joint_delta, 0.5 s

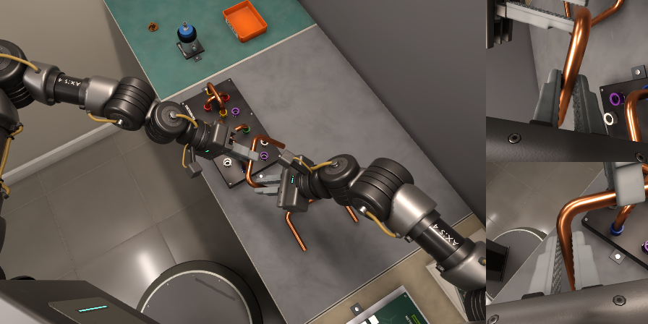R joints 93 35 -101 108 -39 22 65, 469 -50 1010, -19 69 -70, 97 26 0, 13. L joints 87 36 -102 115 -20 -7 -5, 517 2 1023, 22 -82 -53, -14 51 -85, 13. Torso joints 761. Base. Camera 271 -113 1745, 30 16 -94, 44 -90 -2

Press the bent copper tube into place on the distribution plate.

R500502500500500501499512 L500500500500500500500487 B500500500
